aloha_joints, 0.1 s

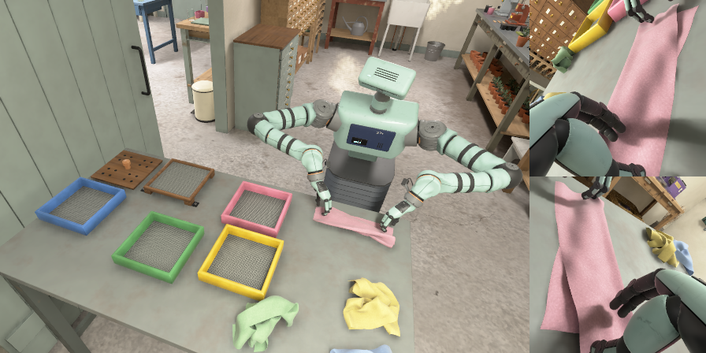R joints 86 72 -64 123 86 -64 53, 529 -122 30, 1 2 -100, 75 66 2, 38, tips 12 14 104, 18 65 105, 4 65 105. L joints 87 73 -65 122 87 -63 52, 530 126 31, 1 -1 -100, -75 67 -1, 38, tips 13 -14 105, 18 -64 105, 4 -65 105. Torso joints 110. Base. Camera 1404 -91 858, -74 -22 -63, -32 94 4
[1.516, 1.276, -1.132, 2.135, 1.519, -1.108, 0.901, 0.47, 0.013, -0.014, 0.105, 0.018, -0.064, 0.105, 0.004, -0.065, 0.105, 1.508, 1.265, -1.124, 2.139, 1.506, -1.118, 0.921, 0.47, 0.012, 0.014, 0.104, 0.018, 0.065, 0.105, 0.004, 0.065, 0.105, 0.110, 0.000, 0.000, 0.000]

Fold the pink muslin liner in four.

[1.480, 1.263, -1.138, 2.133, 1.461, -1.083, 0.905, 0.48, 0.013, -0.013, 0.105, 0.018, -0.064, 0.105, 0.003, -0.065, 0.105, 1.480, 1.248, -1.130, 2.133, 1.460, -1.101, 0.924, 0.48, 0.012, 0.014, 0.104, 0.018, 0.065, 0.105, 0.004, 0.065, 0.105, 0.110, 0.000, 0.000, 0.000]
